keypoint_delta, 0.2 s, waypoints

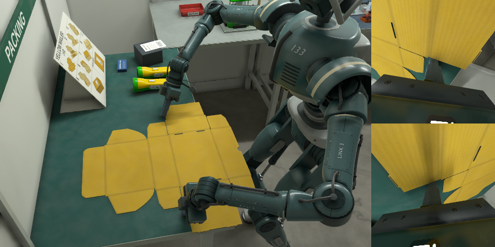R -96 920 1071, -32 85 -42, 32 -32 -89, 0. L -7 921 598, -29 91 29, 10 33 -94, 0. Base. Camera 1737, 0 67 74, 100 1 0

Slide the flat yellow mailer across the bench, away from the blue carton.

R522502505503502501503502501 L517502504502500502502500501 B500500500
